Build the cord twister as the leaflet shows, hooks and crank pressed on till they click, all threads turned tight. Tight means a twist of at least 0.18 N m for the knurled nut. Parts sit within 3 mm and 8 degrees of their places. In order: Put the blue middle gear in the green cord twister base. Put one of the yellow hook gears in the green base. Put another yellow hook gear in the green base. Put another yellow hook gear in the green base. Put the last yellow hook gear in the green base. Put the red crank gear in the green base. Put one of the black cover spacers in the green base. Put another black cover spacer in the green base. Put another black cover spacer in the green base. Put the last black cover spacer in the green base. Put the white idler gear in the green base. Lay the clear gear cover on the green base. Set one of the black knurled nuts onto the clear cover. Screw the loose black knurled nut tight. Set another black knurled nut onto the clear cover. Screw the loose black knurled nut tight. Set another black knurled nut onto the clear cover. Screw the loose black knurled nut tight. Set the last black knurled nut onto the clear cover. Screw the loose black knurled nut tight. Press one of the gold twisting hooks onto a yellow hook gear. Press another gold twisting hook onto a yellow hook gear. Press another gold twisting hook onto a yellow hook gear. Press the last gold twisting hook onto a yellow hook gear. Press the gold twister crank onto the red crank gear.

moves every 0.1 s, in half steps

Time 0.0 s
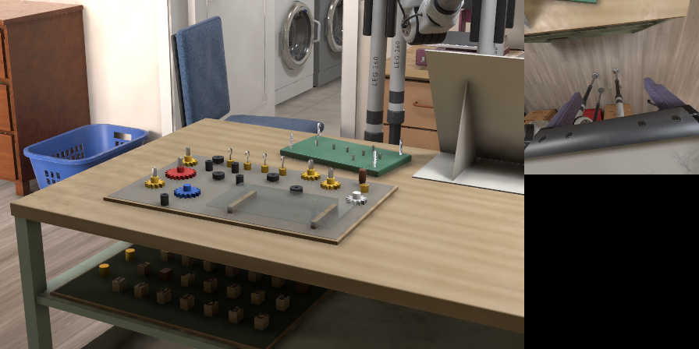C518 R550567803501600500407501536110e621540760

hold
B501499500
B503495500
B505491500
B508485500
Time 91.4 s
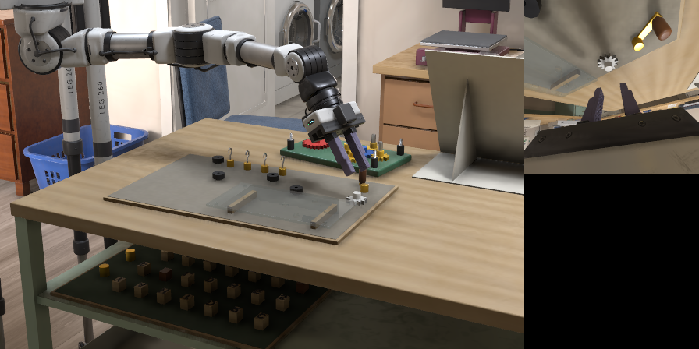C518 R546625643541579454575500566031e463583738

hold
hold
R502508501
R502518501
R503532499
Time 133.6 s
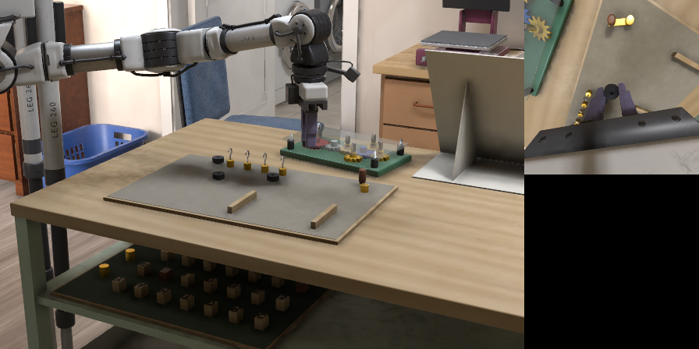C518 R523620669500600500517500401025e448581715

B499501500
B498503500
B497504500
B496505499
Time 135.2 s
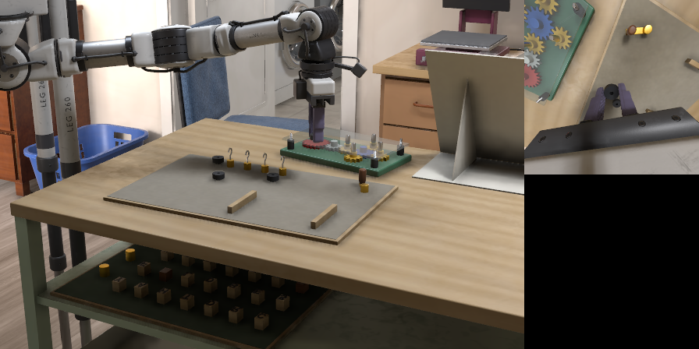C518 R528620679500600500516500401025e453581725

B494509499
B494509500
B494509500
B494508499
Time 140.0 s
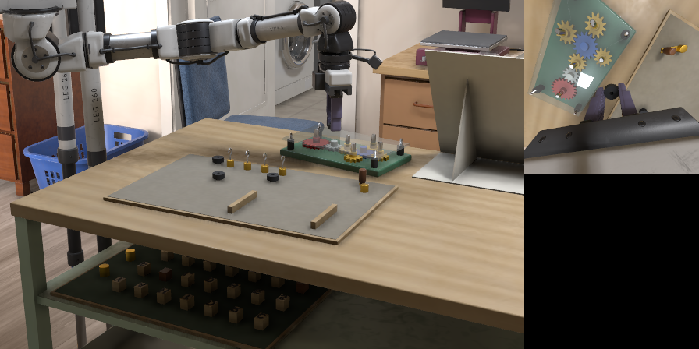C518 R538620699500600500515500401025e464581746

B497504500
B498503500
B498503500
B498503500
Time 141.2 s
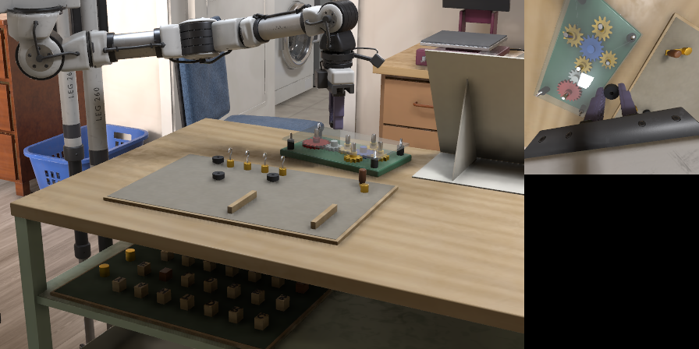C518 R540620702500600500515500401025e465581749

hold
B499501500
B498502499
B498503499
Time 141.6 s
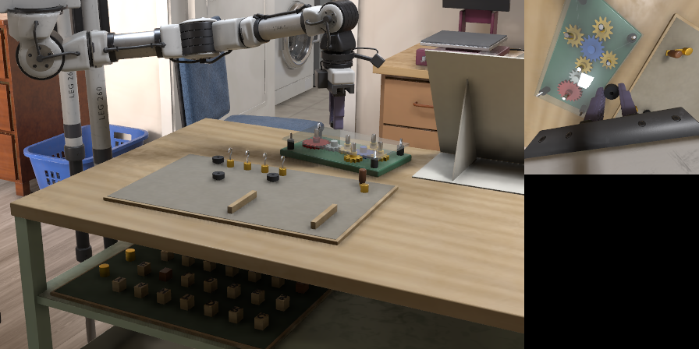C518 R540620702500600500515500401025e465581749

B497504500
B497505500
B496505500
B496506499
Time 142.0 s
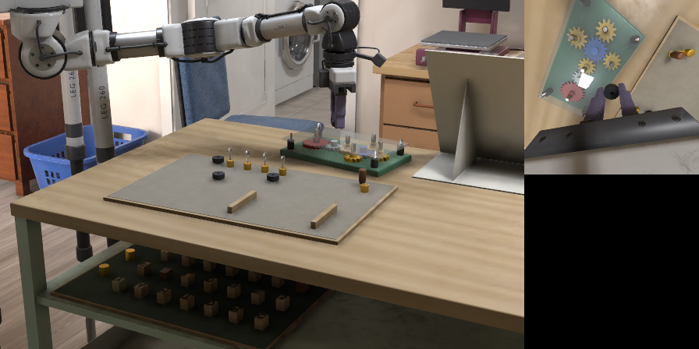C518 R541620704500600500515500401025e466581751

B495506499
B495507499
B494508500
B494509500
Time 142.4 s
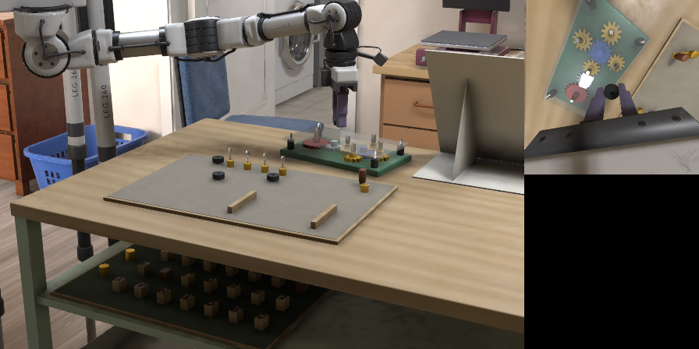C518 R542620706500600500515500401025e468581754

B494509499
B494509499
B493509499
B493509500
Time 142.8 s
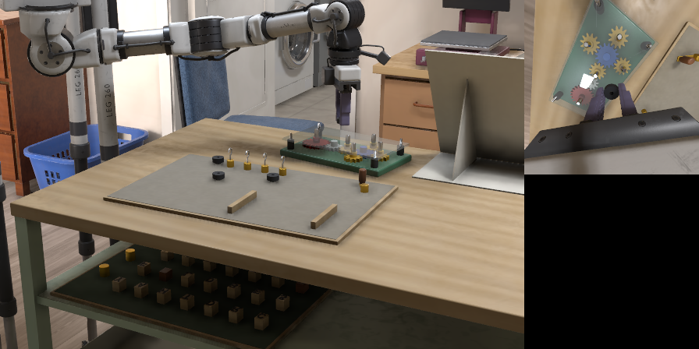C518 R544620710500600500515500401025e470581758

B493509499
B493510499
B493510499
B493510500
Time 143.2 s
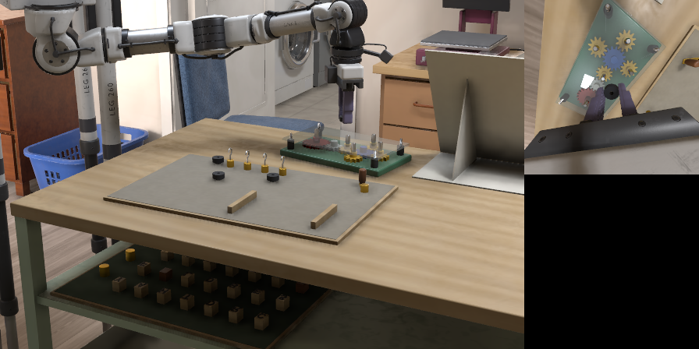C518 R546620714500600500515500401025e472581762

B494509500
B494508499
B494508499
B494508499
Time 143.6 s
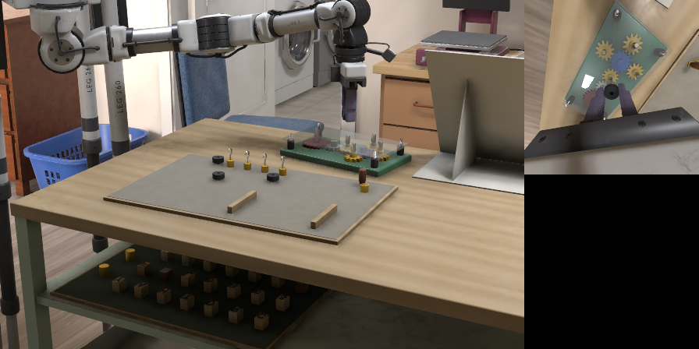C518 R548620717500600500514500401025e474581765

B495507499
B495507499
B496506500
B496505500
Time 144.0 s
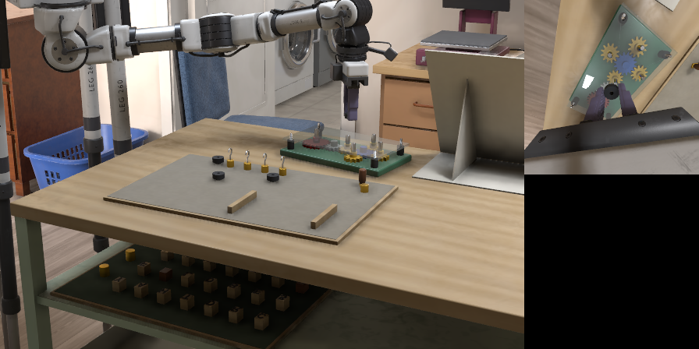C518 R549620720500600500514500401025e475581768

B497504500
B497504499
B498503500
B498502500
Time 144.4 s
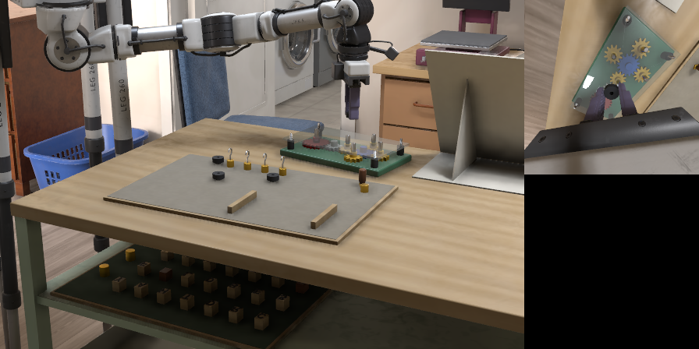C518 R550620721500600500514500401025e476581770

hold
hold
B500501500
B499502500
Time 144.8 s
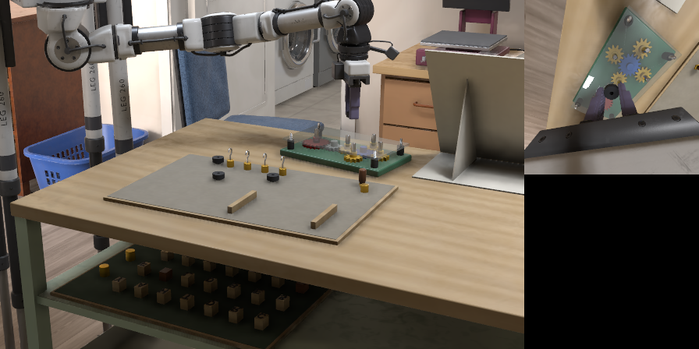C518 R550620722500600500514500401025e476581770

B498504500
B497505499
B496506499
B495506499
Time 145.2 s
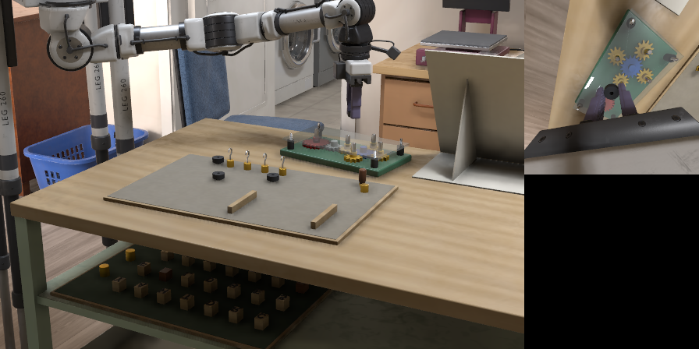C518 R551620723500600500514500401025e477581772

B495507500
B494508500
B494508500
B493509499
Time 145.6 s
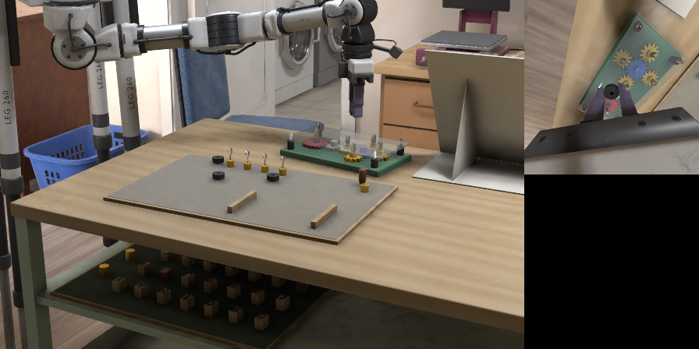C518 R553620726500600500514500401025e479581775

B494509499
B493509499
B494509499
B493509499
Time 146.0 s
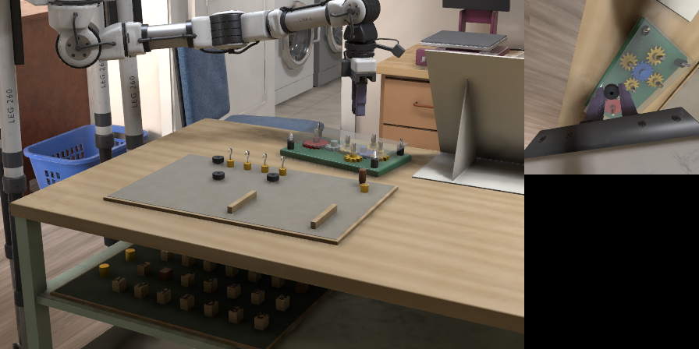C518 R554620730500600500514500401025e481581779

B494509499
B494508500
B495508500
B495507500
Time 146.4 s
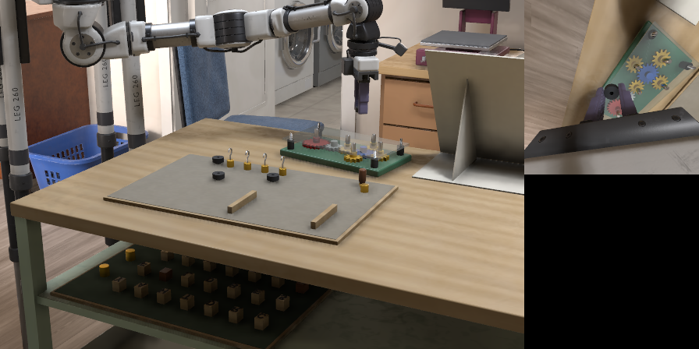C518 R556620733500600500514500401025e483581782

B495506499
B496505499
B497504499
B498503500
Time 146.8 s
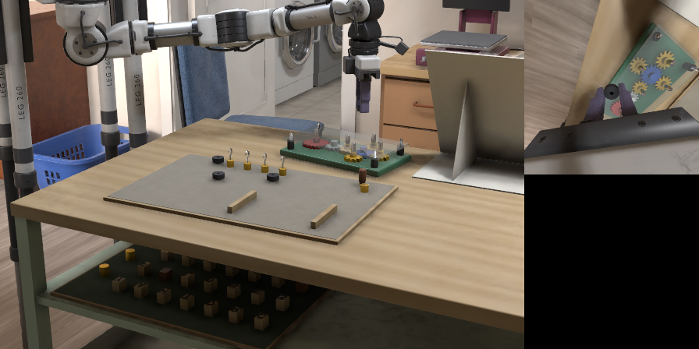C518 R557620735500600500513500401025e484581784

hold
B499501500
B498503500
B496506499
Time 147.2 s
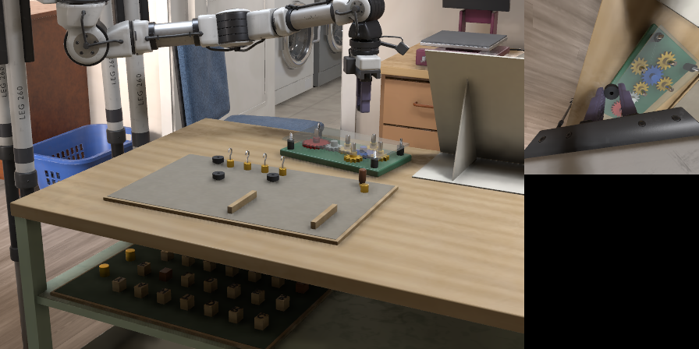C518 R558620736500600500513500401025e484581785

B493510499
B490514499
B486519499
B484523498
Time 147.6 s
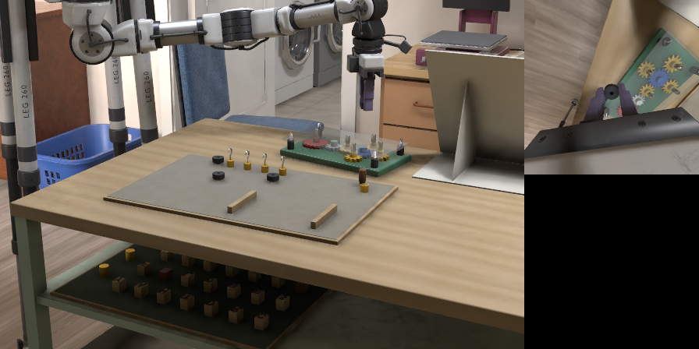C518 R560620740500600500513500401025e487581790

B481526498
B479529498
B477532498
B475535497
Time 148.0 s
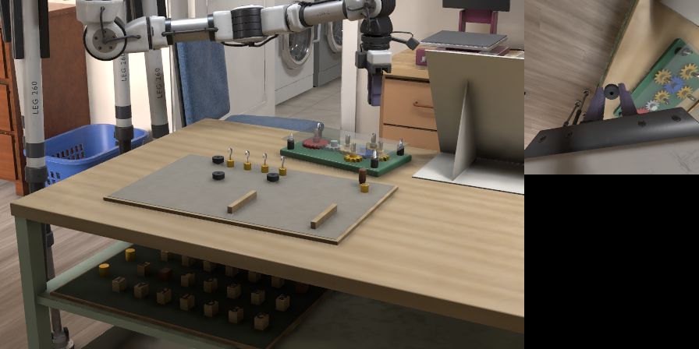C518 R566620752500600500512500401025e494581802

B473538497
B471541496
B469543496
B468545496
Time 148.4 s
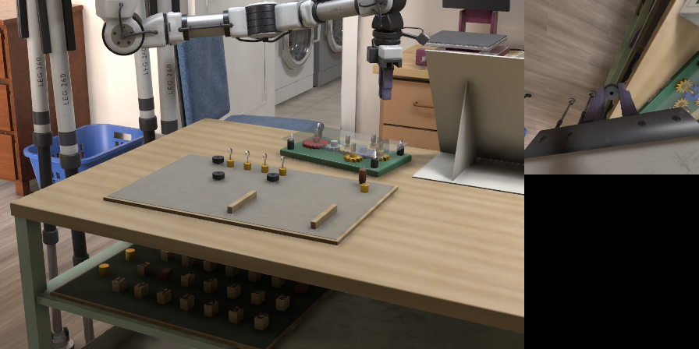C518 R575620767500600500511500401025e503581818

B467546497
B466547497
B465548496
B465549496
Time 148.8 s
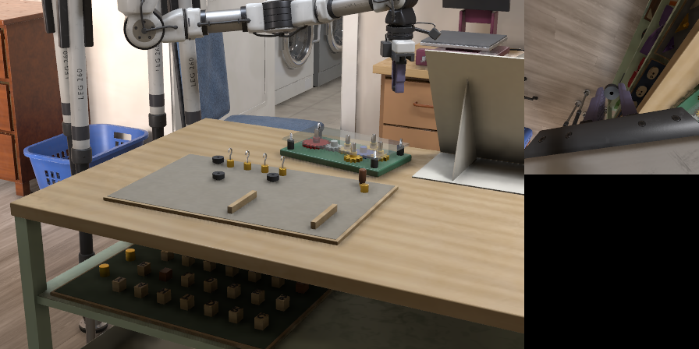C518 R585620786500600500511500401025e514581837

B465549496
B465549496
B465548496
B466547496
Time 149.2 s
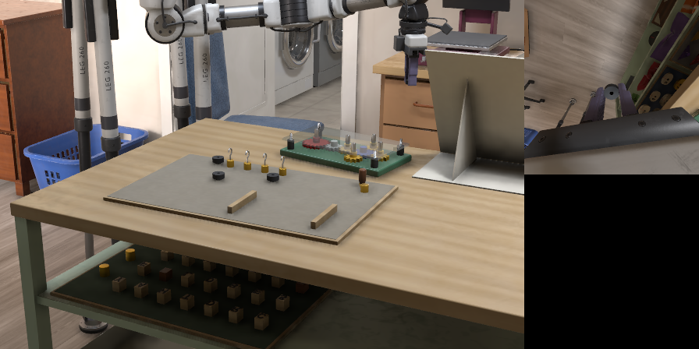C518 R596620804500600500509500400025e525581856

B467546496
B468545496
B470543497
B471540497
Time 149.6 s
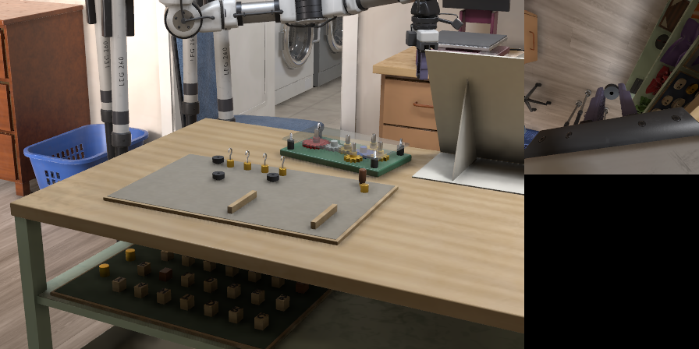C518 R607620822500600500508500400025e536581874

B473537497
B475535497
B477532498
B479529498
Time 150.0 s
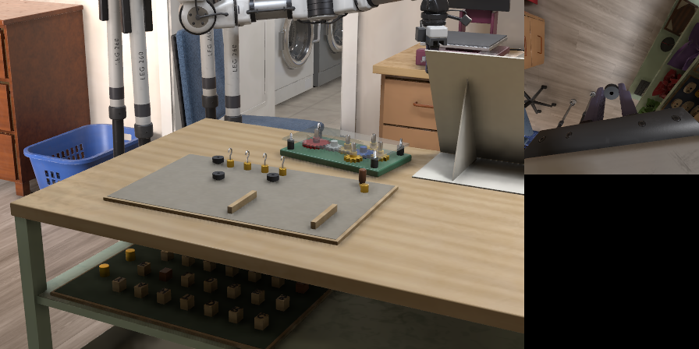C518 R614620834500600500508500400025e545581888

B481525498
B484522498
B487518498
B490514499
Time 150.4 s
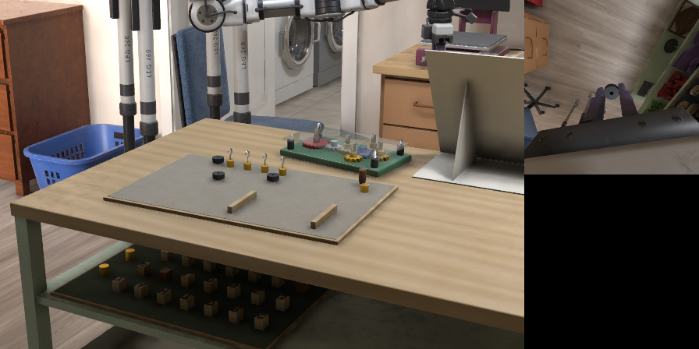C518 R620620844500600500507500400025e550581897

B493510499
B496506500
hold
hold
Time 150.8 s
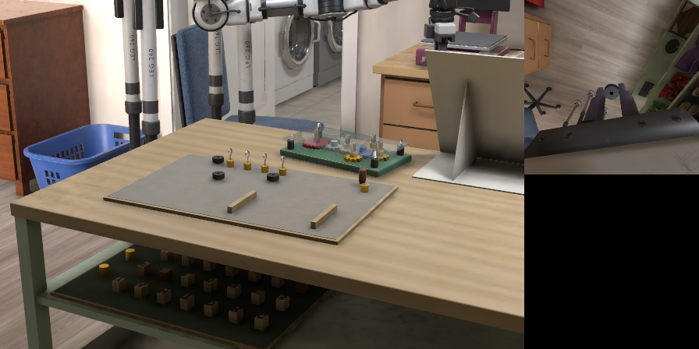C518 R622620847500600500507500400025e552581900

hold
B501501500
B505504500
B513508499
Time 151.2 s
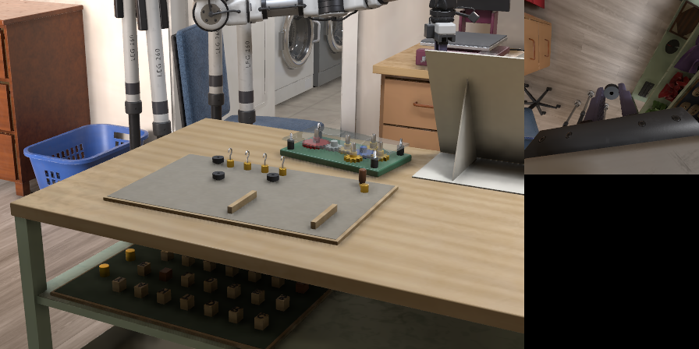C518 R622620846500600500507500400025e552581900

B522513499
B531518499
B538523499
B545527498
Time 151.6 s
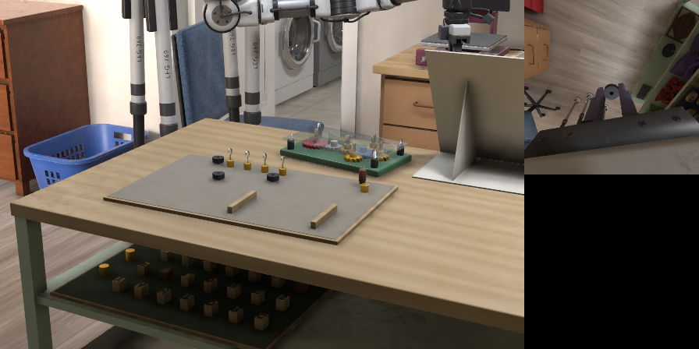C518 R632620838500600500507500400025e563581892

B550531497
B555533497
B559536498
B563537498
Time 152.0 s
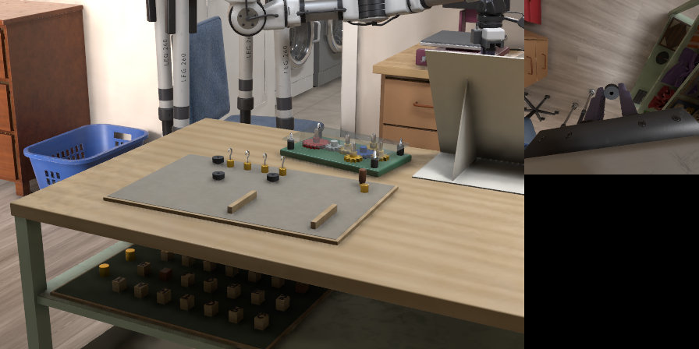C518 R652620822500600500506500400025e582581876

B565539497
B565539497
B565539497
B563538497
